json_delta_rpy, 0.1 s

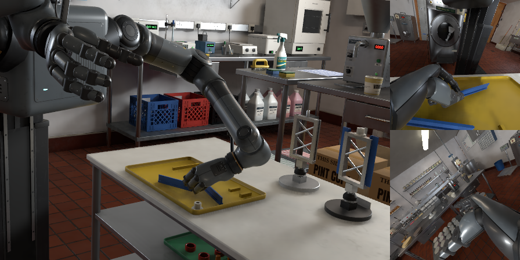R 511 -280 447, 91 32 -27, 32 -95 -4, 96, tips 17 -13 122, 29 106 123, 6 107 125, -18 107 121. L 279 330 33, -67 19 -72, 27 96 0, 0, tips 25 -38 124, 24 -54 123, 6 -33 78, -12 -33 68. Base. Camera 940 -792 528, -49 84 -25, 85 52 7

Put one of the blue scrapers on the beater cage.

{"left": {"position": {"x": 3.4, "y": 4.4, "z": 12.8}, "rotation": {"roll": 2.0, "pitch": -0.5, "yaw": 2.0}}}
